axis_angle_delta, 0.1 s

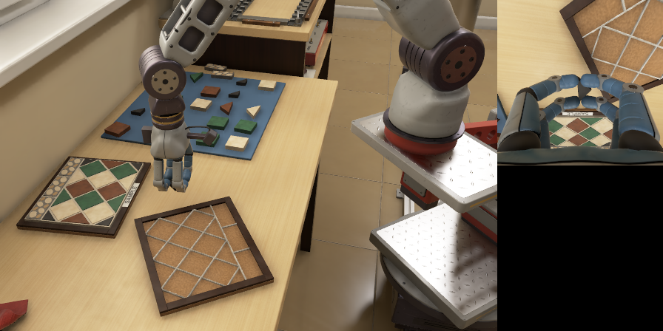R 859 -114 58, -1 0 -100, 56 83 -1, 2, tips 18 -9 130, 18 9 131, -18 9 131, -18 -8 130. Base. Camera 1085 645 670, -37 -72 -59, -89 46 0

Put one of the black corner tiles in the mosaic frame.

position: 2.2 5.2 0.0; rotation: 0.15 -0.08 -0.99 3.0; gripper: 0.0; thumb: 0.0 0.1 0.0; index: 0.0 -0.5 -0.3; middle: 0.0 -0.6 -0.4; ring: 0.0 0.3 -0.2
base: 0.0 0.0 0.0
